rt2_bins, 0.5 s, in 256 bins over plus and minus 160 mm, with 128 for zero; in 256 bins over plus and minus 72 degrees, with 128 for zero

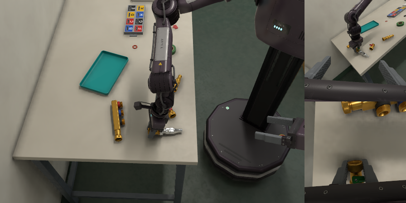R 591 -284 825, 28 -15 -95, -73 -67 -11, 31. L 495 93 1108, 15 -92 -37, -90 3 -43, 108. Camera 1038 111 1902, -44 -37 -82, -60 80 -4

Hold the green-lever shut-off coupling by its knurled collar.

0 133 133 140 140 98 131 255 128 128 128 128 128 128 139
